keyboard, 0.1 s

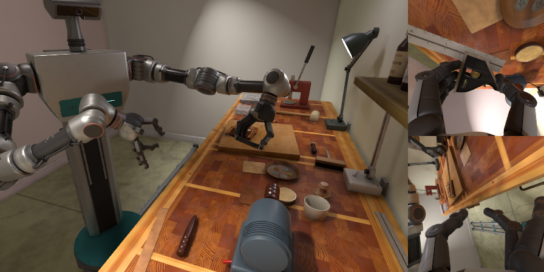R -164 350 766, 67 60 43, -38 78 -50, 29, tips 0 -24 145, 23 101 130, 0 22 146, -23 101 131. L 172 366 784, -38 86 -34, 72 5 -69, 67, tips 0 45 145, 23 -34 145, 0 -40 146, -23 -46 146. Base. Camera 512, 0 40 91, 100 0 0

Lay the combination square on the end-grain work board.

R> a1 f1 s1 L> d8 f3 w16 i1 e4 l2 x15
